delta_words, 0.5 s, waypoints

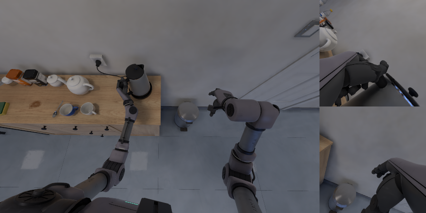R 271 547 231, 0 100 0, 20 0 98, 96, tips 15 -12 123, 26 105 124, 5 106 125, -16 106 122, -40 102 103. L -212 625 433, 32 -13 94, 94 18 -29, 0, tips 62 -65 102, 21 -52 106, 5 -41 95, -11 -34 75, -26 -34 62. Base. Camera 801, 0 93 37, 100 0 0

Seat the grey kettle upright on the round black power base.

R up 1 L down 2 tipright 1 open 26t497464475i508417498m500393513r491399532l483416528 B500500500
